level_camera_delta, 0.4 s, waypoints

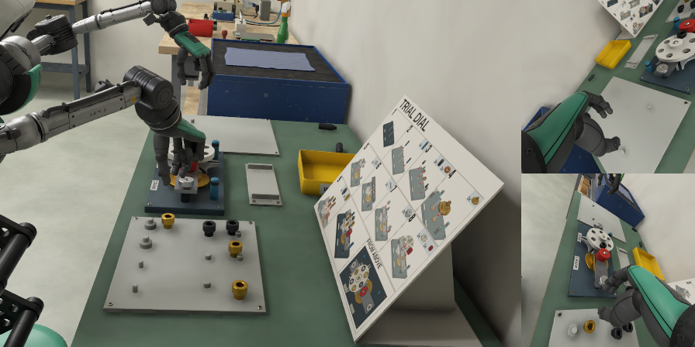R -132 415 916, 0 100 2, 39 -1 92, 29, tips 15 24 124, 23 69 126, 7 69 126, -10 40 66, -21 40 59. L -155 368 1438, 1 100 0, -93 1 37, 45, tips 15 -16 124, 24 -76 125, 6 -76 125, -10 -41 66, -21 -39 60. Base. Camera 505, 3 40 92, 100 -9 0

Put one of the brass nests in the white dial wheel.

R498539455499475501499t500500500i500500500r500500500l500500500 L500501500500500500501t500500500i500500500m500499500r500500500l500500500 B500500500
